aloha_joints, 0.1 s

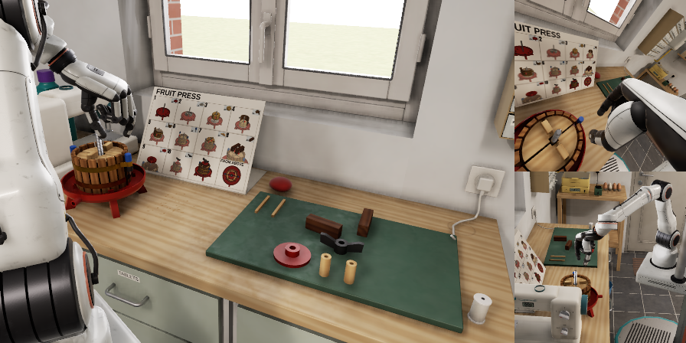R joints -69 20 84 -69 100 81, 404 488 240, 6 5 -100, 83 -56 2, 22, tips 21 36 177, 22 97 178, 9 62 105, -14 57 94, -30 55 85. Torso joints 529. Base. Camera -15 -449 582, 65 63 -42, 71 -71 3
[-1.200, 0.355, 1.461, -1.212, 1.748, 1.407, 0.16, 0.021, 0.036, 0.177, 0.022, 0.097, 0.178, 0.009, 0.062, 0.105, -0.014, 0.057, 0.094, -0.030, 0.055, 0.085, 0.529, 0.000, 0.000, 0.000]

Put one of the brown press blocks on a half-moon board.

[-1.105, 0.258, 1.575, -1.131, 1.561, 1.285, 0.21, 0.022, 0.032, 0.177, 0.022, 0.101, 0.178, 0.008, 0.061, 0.105, -0.014, 0.057, 0.094, -0.030, 0.055, 0.085, 0.529, 0.000, 0.000, 0.000]
